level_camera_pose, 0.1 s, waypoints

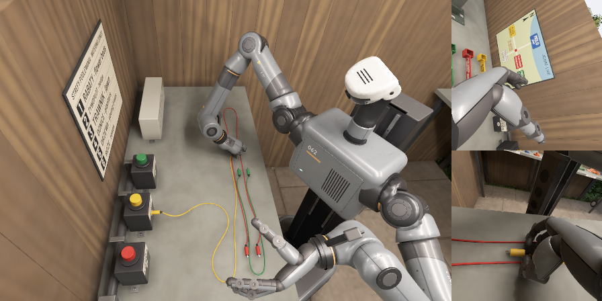R 95 928 854, 6 94 34, 93 7 -35, 7, tips 18 30 107, 25 63 109, 6 44 75, -13 40 66. L 71 516 211, -92 -8 38, 38 -39 84, 96, tips 17 13 122, 29 -106 123, 6 -107 125, -18 -107 121. Base. Camera 931, 5 73 68, 100 -6 0
R524732463506594534593507465007t500500500i500500500m500500500r500500500 L518629303408492538538461584096t500500500i500500500m500500500r500500500 B500500500

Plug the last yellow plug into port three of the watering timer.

R524733463506594534593507465008t500499500i500502500r500501500
